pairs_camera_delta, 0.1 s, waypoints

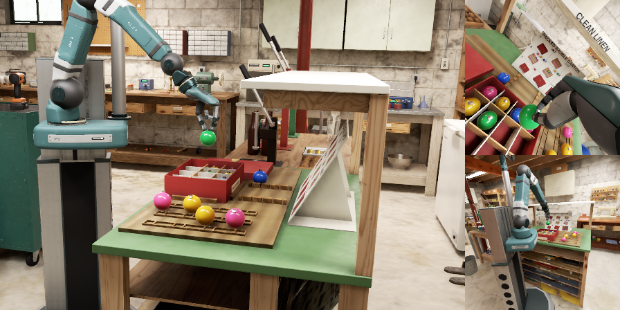R -80 -93 1574, 1 98 19, 98 3 -21, 1, tips 15 34 124, 16 57 125, 7 44 67. Base. Camera 1308, 3 -98 -20

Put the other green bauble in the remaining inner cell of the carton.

position x=-12 y=+68 z=+14 rotation rx=+0.2 ry=-3.4 rz=-0.6 grip=-1 thumb thumb_x=+1 thumb_y=+4 thumb_z=-1 index index_x=+1 index_y=-3 index_z=-1 middle middle_x=+0 middle_y=+0 middle_z=+0 | base forward=+0 left=+0 turn_left=+0.0
